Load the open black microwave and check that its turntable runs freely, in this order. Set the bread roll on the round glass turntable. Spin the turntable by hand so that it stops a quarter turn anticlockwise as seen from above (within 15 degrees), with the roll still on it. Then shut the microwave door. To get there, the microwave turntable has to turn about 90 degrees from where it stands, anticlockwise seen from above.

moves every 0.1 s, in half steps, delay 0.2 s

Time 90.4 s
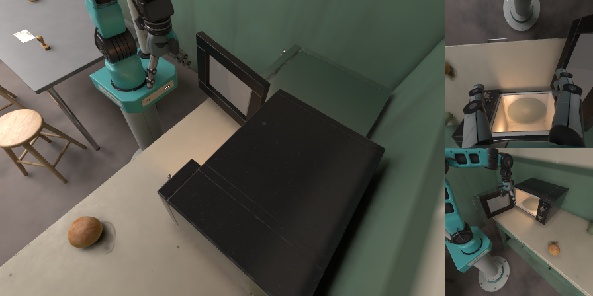C558 R468607377500600501564500577105t500436622i519562623m500562623r481562623

hold
R494504494498502498500
R485512481496504496500
R474524464494506494500
R463534450493508492500
R452540439489510487500
R446544433485512485500
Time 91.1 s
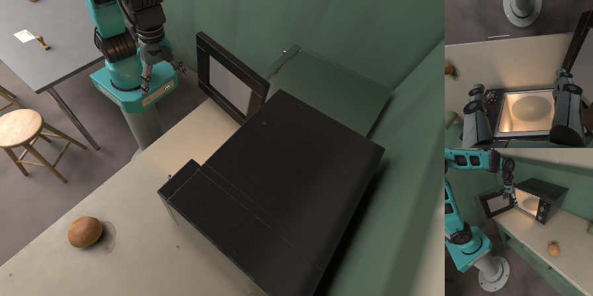C558 R463612369504600497567500574105t500436622i519562623m500562623r481562623

R444546430485514487500
R444548430485514487500
R444548430485512487500
R444548430483512487500
R444548430483514487500
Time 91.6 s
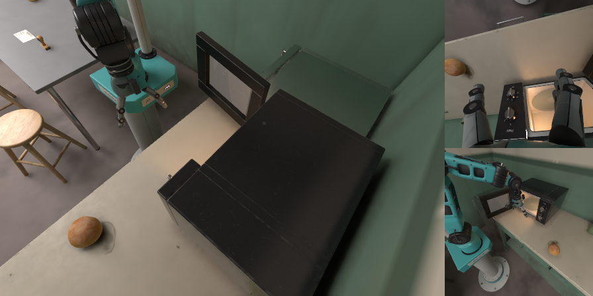C558 R447625350516597482576499565105t500436622i519562623m500562623r481562623

R442548432483514487500
R442548432481512487500
R442550434481512487500
R442550434481514489500
R444550434481514489500
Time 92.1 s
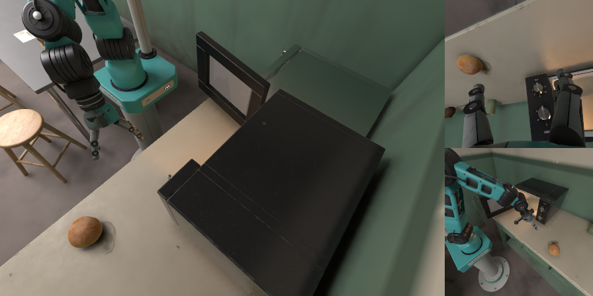C558 R432638331525590464583499556105t500436622i519562623m500562623r481562623

R442550434479514489500
R440550434479514489500
R442550436479514489500
R442550436479514491500
R444548438479512491500
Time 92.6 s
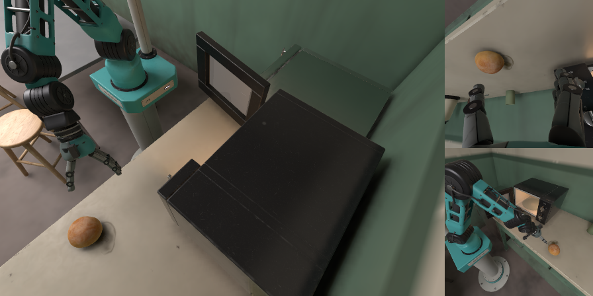C558 R417651314528579446589499545105t500436622i519562623m500562623r481562623

R449544445479512491500
R459536457482510493500
R472524470488508497500
R485514483492504500500
hold
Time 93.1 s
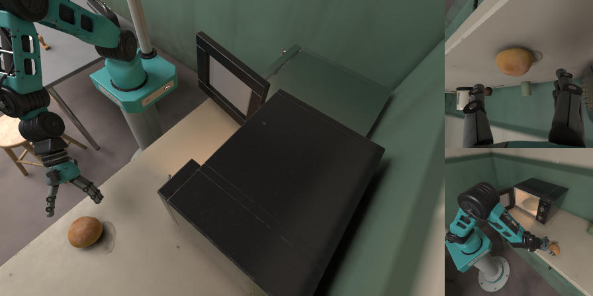C558 R404662299527566430594499535105t500436622i519562623m500562623r481562623

hold
R500498500
hold
R502508494
R507522486
R511534479
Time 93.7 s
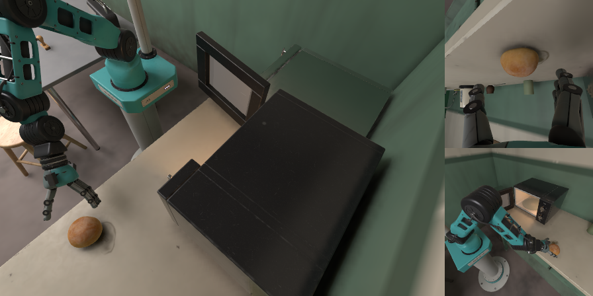C558 R403664297526564428594500534105t500436622i519562623m500562623r481562623

R514542473
R514540467t500502500i500499500m500499500r500499500
R512534467t500504502i500498501m500498501r500498501
R512526471t500501500i500499500m500499500r500499500
R510520475t500503500i500496500m500496500r500496500
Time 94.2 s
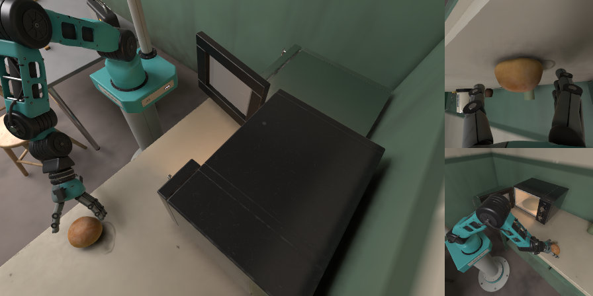C558 R406673290526564428594500534105t500437622i519562623m500562623r481562623

R507512484t500503499
R502504494t500503499i500496499m500496499r500496499
Rt500503499i500496499m500496499r500496499
Rt500505500i500495500m500495500r500495500
Rt500507500i500493500m500493500r500493500
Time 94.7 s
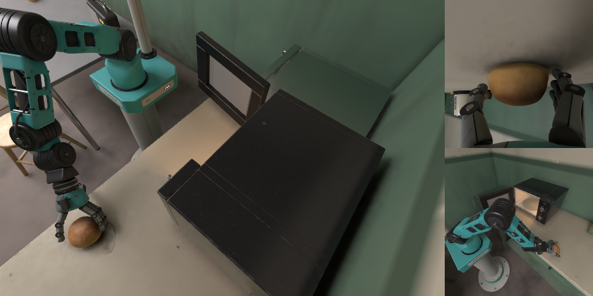C558 R407677286526564428594500534098t500442622i519555623m500555623r481555623

Rt500509500i500491500m500491500r500491500
Rt500509500i500495500m500495500r500495500
Rt500508500i500495500m500495500r500495500
Rt500502500i500499500m500499500r500499500
Rt500499500i500496500m500496500r500497500
